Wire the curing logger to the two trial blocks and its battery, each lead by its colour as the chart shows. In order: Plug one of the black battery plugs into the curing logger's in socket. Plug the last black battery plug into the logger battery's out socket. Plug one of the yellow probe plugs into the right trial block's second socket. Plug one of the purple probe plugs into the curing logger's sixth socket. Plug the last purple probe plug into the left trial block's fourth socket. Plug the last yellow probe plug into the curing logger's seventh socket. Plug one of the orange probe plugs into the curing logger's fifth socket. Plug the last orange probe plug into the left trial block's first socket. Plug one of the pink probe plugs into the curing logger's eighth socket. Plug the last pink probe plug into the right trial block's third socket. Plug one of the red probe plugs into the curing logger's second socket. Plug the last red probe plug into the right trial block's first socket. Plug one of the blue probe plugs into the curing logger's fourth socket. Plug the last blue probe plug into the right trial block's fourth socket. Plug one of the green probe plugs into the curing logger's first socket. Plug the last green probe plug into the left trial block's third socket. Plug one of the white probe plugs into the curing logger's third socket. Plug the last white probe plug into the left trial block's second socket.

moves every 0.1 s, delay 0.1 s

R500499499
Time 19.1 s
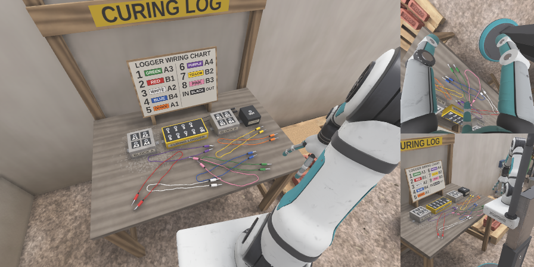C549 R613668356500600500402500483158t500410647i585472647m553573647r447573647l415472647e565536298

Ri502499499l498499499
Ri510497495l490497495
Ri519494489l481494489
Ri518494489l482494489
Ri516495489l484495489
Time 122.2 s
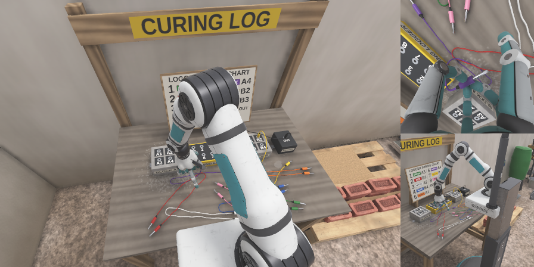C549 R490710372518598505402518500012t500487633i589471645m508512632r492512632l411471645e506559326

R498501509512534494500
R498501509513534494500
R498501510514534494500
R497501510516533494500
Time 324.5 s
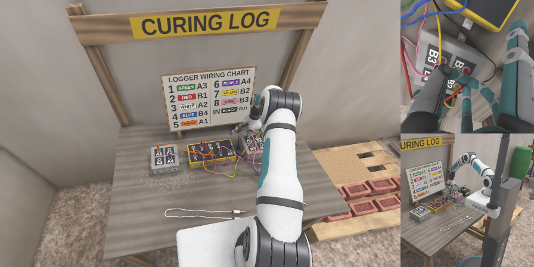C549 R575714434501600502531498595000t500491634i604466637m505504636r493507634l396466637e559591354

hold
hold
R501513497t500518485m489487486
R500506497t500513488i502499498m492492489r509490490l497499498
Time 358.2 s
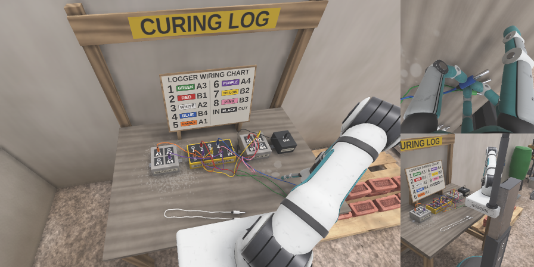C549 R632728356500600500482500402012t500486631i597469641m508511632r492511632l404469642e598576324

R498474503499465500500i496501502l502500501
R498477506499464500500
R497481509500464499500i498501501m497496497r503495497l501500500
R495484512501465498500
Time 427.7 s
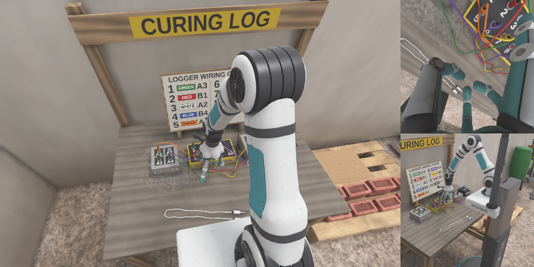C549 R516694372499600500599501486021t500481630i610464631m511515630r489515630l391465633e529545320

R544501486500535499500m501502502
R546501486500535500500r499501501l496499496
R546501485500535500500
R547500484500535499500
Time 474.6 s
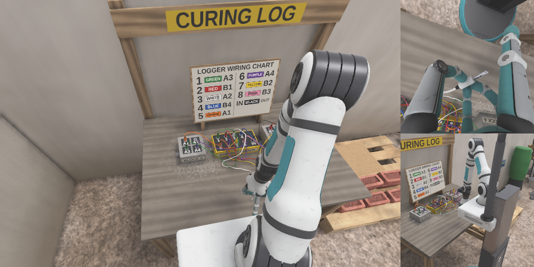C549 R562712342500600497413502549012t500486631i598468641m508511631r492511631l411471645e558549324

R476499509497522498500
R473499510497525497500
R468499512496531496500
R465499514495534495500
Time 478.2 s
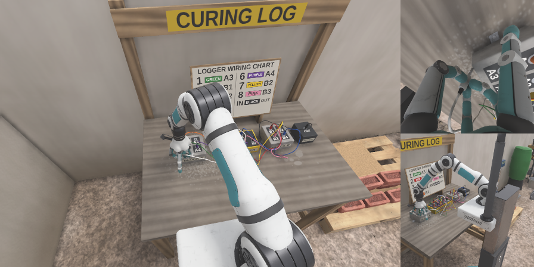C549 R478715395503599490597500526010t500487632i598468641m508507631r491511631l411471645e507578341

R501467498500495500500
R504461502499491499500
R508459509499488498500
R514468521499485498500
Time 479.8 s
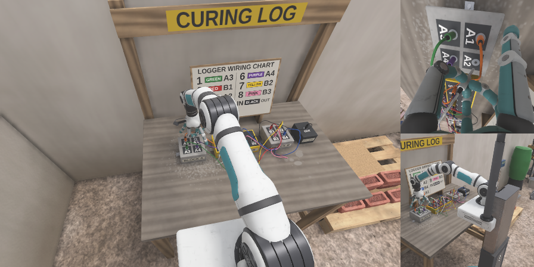C549 R498709428515598488562500579010t500487632i598468641m506509631r491510632l411471645e516595351

R501500499501500500500
hold
hold
hold
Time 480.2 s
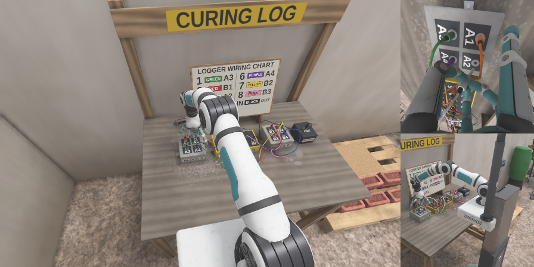C549 R497710428515598489562500579010t500487632i598468641m506509631r491510632l411471645e515596351

Rt500506495m500500501r505493495
hold
R502499498
hold
R502498499
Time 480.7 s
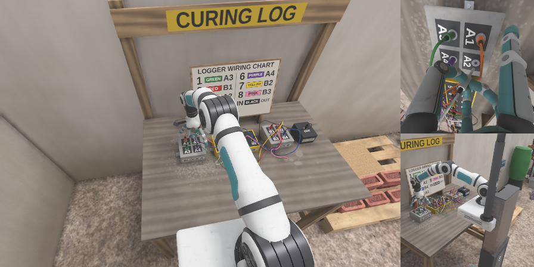C549 R498710427515598488562500579010t500487632i598468641m506510632r491511632l411471645e515595351

hold
hold
R499504499
R496511499501500502500
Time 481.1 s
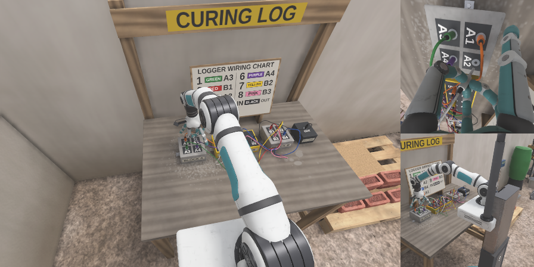C549 R498710428515598489562500579010t500487632i598468641m506510632r491511632l411471645e515595351

R497513499t500506496m498496496r505495496
R502509500501500501500
R505506500
R505505500m498498498r503495497
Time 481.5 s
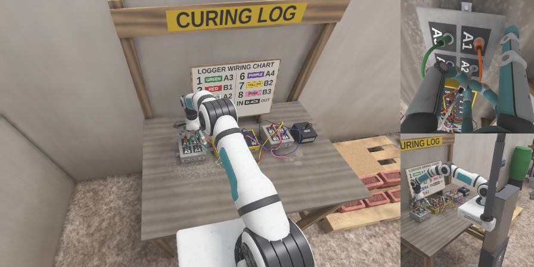C549 R497714428513599489562500579009t500487632i598468641m507509631r492511632l411471645e515598352

R503503500t500505497r503496498
R500501501m499498499r503496497
R498501502501500501500
R496502504t500506496m498498498r504495496
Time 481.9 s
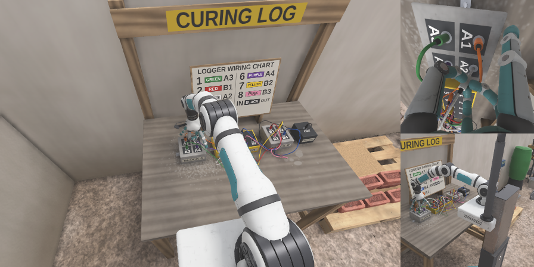C549 R497716429513599490562500579010t500487632i598468641m507509631r492511633l411471645e515600352

R496503504502500502500m498497498r504494496
R497504504502500503500
Rt500506496m498497498
R501501500501500501500
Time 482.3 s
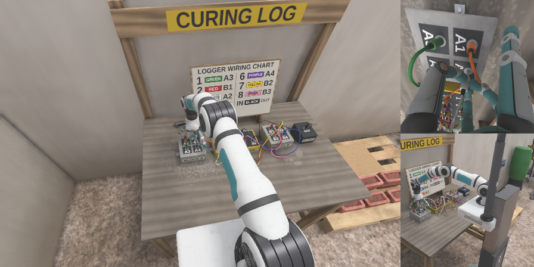C549 R495717431510599492562500579009t500487632i598468641m507508631r493512632l410471644e515601353

hold
hold
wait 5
R501503499501500502500t500508495m497497497r504492495
R501505499503500503500t500512490i502499498m494493493r506489491l499499500
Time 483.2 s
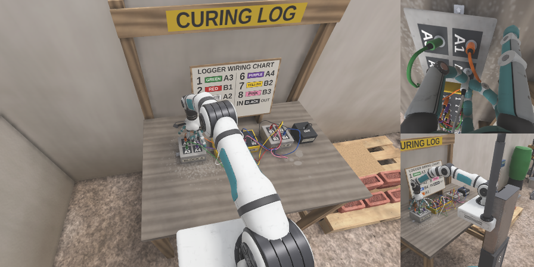C549 R495717431510599493562500579009t500487632i598468641m507508631r493512632l410471644e516601353

R502506499503500504500t500514489m493492492r507488490l499500500
R502505498502500504500i503499498m494492492
R503503498502500503500t500509492m496496495r505491493l495498497
R503501498t500501497i509497493m501502499r500498497l487496492
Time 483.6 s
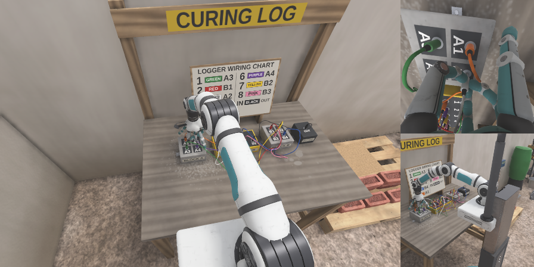C549 R495718431505600496562500579008t500487632i597468642m506508631r493512632l409471644e517599353

R503494497502500502500t500495500i512496490m504507502r496502500l483494489
R503486496502500503500t500494501m504508503r495503501l484495489
R502480497502500503500t500494502i510497492m504507503r495503502l490497492
R501481498502500502500t500498501i506498495m502503501r498502501l495498495
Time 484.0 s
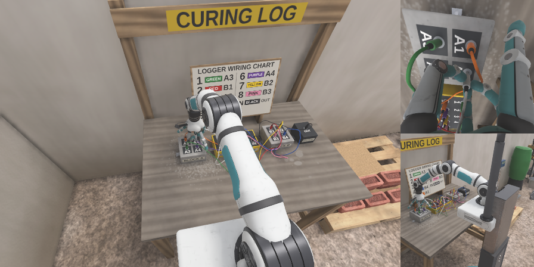C549 R495716430502600498562500579017t500483632i605466636m509513632r491513632l392465634e518593351

R501489499i506498494r500501500
R501496500i503499497m500499500
hold
Rt500502500m499498500r501499500
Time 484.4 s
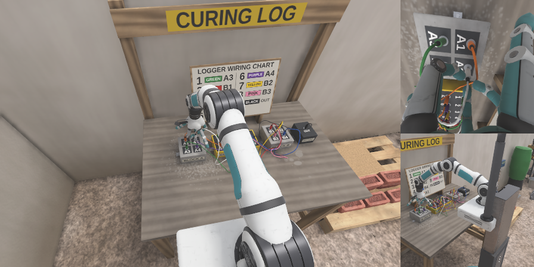C549 R495711430500600500562500579022t500481633i611464631m511516633r489515633l388463629e518589350

Rt500505500m497496500r503496500
Rt500505500m497496500
Rt500505500m497496500r503496500
Rt500505500m497496500r503496500
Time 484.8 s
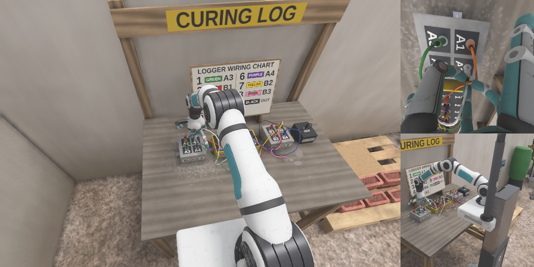C549 R495711430500600500562500579014t500485633i611464631m509512633r491512633l388463629e518589350

Rt500505500m497496500r503496500
Rt500505500m497496500r503496500
Rt500505500m496495500r503496500
R501500499t500500499m498498499
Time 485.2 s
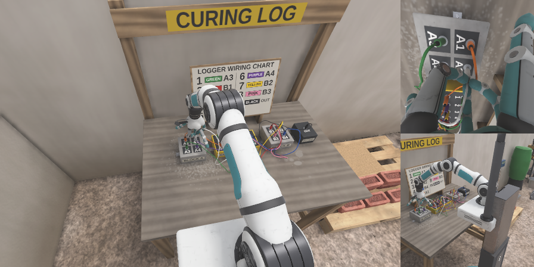C549 R495711430500600500562500579004t500491633i611464631m507508634r493508633l388463629e518589350

R501503499t500507495i501500499m495495495r505495495l502501502
R501508499t500513490i498501502m492491490r508490490l504502504
R501510498t500517486i495502504m489488487r510488487l506502505
R502511498i494502505l506502505
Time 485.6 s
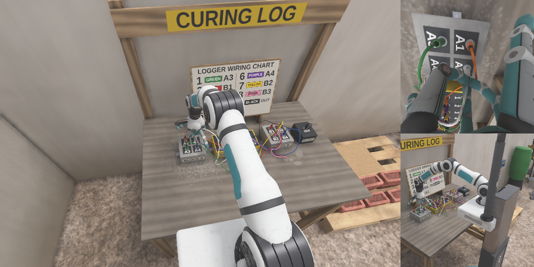C549 R495712431500600500562500579002t500492633i610464632m506506634r494507634l389464630e518590351

R502513498i494502505l506502505
R502513499i494502505l506502505
R502513498l506502504
R502515498l506502504
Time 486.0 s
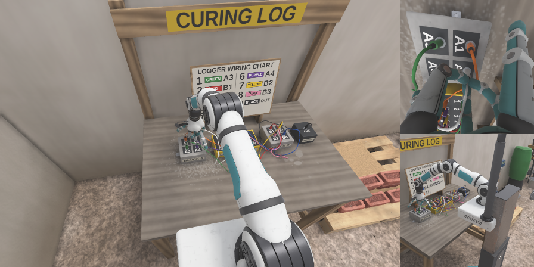C549 R495715431500600500562500579002t500492633i603466638m507507634r494507634l396466636e518592352

Rl506502504
R502515498t500516487l507502504
R503514498l507502504
R503513498l507502504
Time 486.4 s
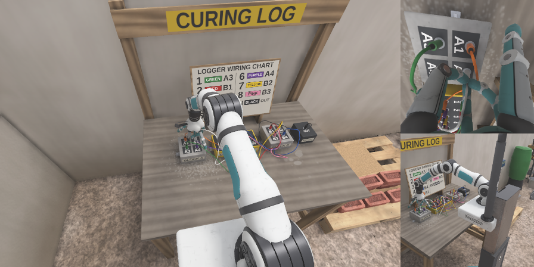C549 R494716432500600501562499579003t500491633i600467640m506507633r493508634l402468640e518593353

hold
hold
hold
R503512498m490488488
R503508498t500514488i501500499m492490489r509489489l499499499
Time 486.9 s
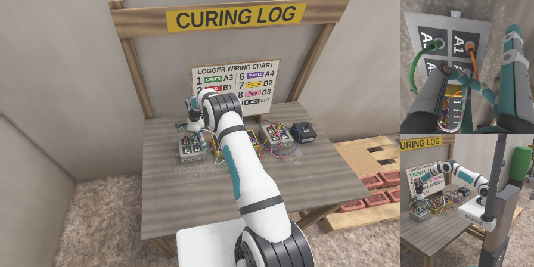C549 R494716432500600501562499579003t500491633i600467640m506507633r493508634l409471645e518593353

R503503498t500504494i505498496m498498495r503497494l489496493
R503500498t500493498i508497494m503506498r497505498l487496492
R503495498t500490500i508497493m505508500r496508500l487496492
R502481498t500489502i508498494m506510502r495509502l488496491
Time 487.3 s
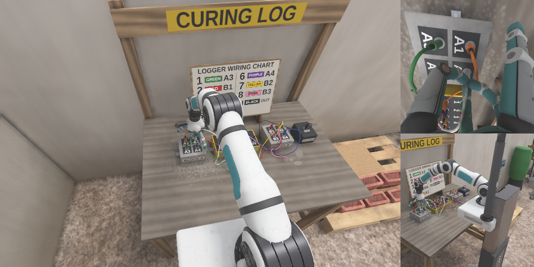C549 R495716431500600500562500579004t500490631i604466637m506507631r493508631l401468640e518593351

R501468498t500497501i507498494m502503502r499503501l491497492
R502456497t500498500m502502501r498502500
R504451494500498500500t500496500m503504500r497503500l496499496
R510458483500490500500t500492500m505507500r495506500l498499498
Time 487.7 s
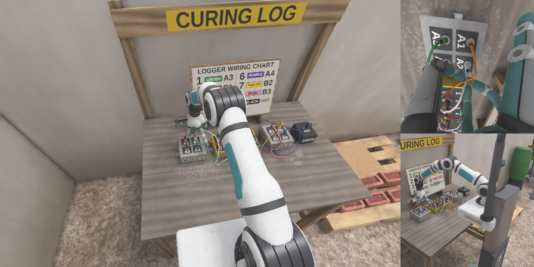C549 R495704430500600500562500579021t500481633i613463629m511515633r489515633l391465633e519584348

R517470471499481500500t500490500m506509500r494508500
R522484462499474500500t500489502m506509502r493509502
R523495459500470500500t500489506m507509506r493510506l496499496
R523501459500468500500t500489510m507509510r493510510
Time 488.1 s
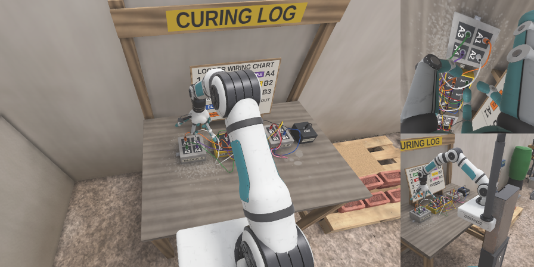C549 R501691419500600500539500592042t500470633i613463629m517523633r483523633l391464633e523567340

R522501460499467500500t500489511m506509511r494509511
R522501461499467500500t500490508m507509508r493509508l498499498
R522501462500467500500t500490504m506509504r494509504
R522501461500466499500t500490501m507509502r493509502
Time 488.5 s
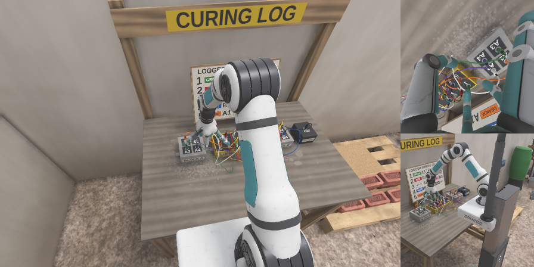C549 R510691402500600500491500600071t500456646i613463629m525535645r474535645l391465633e527556332

R523500459499467499500t500489500m507509501r493509501l496499496
R523500459499470500500t500489500m507509500r493509500
R522501461500474500500t500489500m507510500r493509500
R519501466500480500500t500489500m507510500r493510500
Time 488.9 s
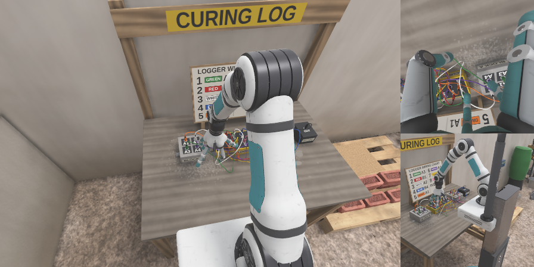C549 R520692385500600500445500584098t500443647i613463629m533546647r466546647l391465633e532548324

R515500473499486500500t500489500m507510500r493510500
R509500485499493500500t500489500m507509500r493510500
R504500495t500489499m507509499r493509499
Rt500488499m506509499r494509499
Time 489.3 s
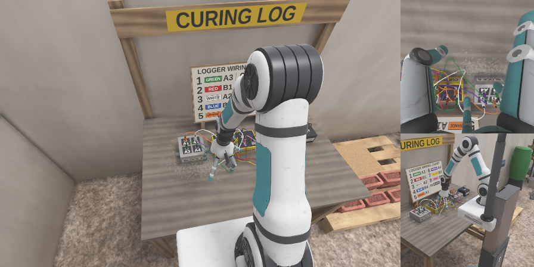C549 R526692374499600500428499569127t500429647i613463629m542558647r458558647l391465633e534544319

Rt500489500m506509500r494509500
Rt500492501m507510500r493510500
Rt500493500
hold
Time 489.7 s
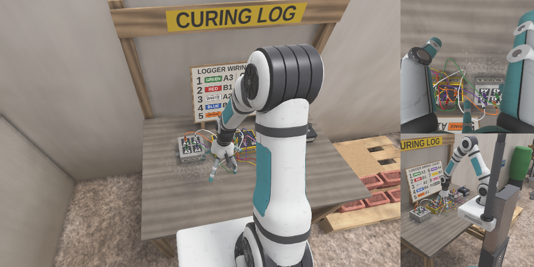C549 R526692373500600500428500570156t500415647i613463629m551570647r449570647l391465633e534544319

hold
Rt500499500
hold
hold
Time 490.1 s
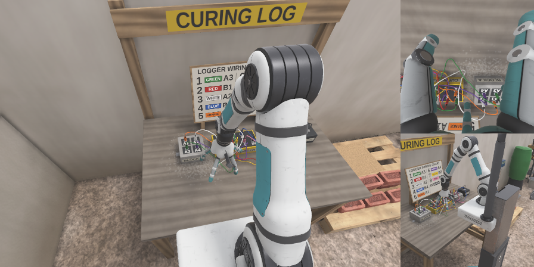C549 R526692373500600500428500570158t500410646i613463629m553573647r447573647l391465633e534544319

hold
hold
hold
hold
